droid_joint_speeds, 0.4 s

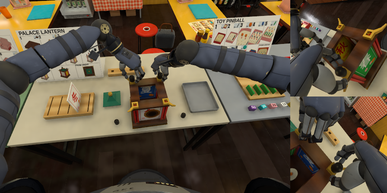R joints 76 37 -87 105 52 -61 48, 559 -70 217, -1 0 -100, 89 46 -1, 37, tips 15 21 124, 24 73 125, 6 73 125, -10 40 66, -22 40 59. L joints 74 28 -78 75 110 -75 -68, 542 60 219, 0 0 -100, 33 94 0, 36, tips 15 -21 124, 24 -72 125, 6 -72 125, -10 -40 66, -21 -40 59. Torso joints 795. Base. Head 0 56. Camera 121 0 694, 56 0 -83, 0 -100 0

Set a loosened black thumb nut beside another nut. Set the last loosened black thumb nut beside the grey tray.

[-0.15, -0.40, 0.17, -0.02, -0.54, -1.19, 1.49, 0.78, 0.000, 0.028, 0.000, 0.000, -0.029, 0.000, 0.000, -0.033, 0.000, 0.000, -0.003, 0.001, 0.002, -0.003, 0.001, 0.12, -0.54, -0.05, -0.77, 0.05, -0.99, -1.46, 0.79, 0.000, -0.030, 0.000, -0.001, 0.031, 0.000, 0.002, 0.026, 0.000, 0.000, 0.003, 0.000, 0.000, 0.000, 0.000, -0.004, 0.000, 0.000, 0.000, 0.00, 0.00]
